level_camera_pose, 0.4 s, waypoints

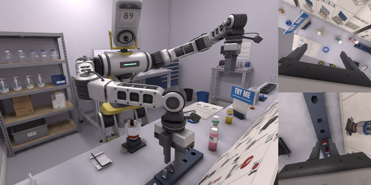R 90 343 382, 0 100 0, 64 0 -77, 28. L 415 114 686, 0 100 0, -66 0 -75, 110. Base. Camera 394, -1 28 96, 100 4 0
R523586345500600500564500423028 L604528422500600500434500425110 B500500500

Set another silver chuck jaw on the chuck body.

R523586345500600500564500423000
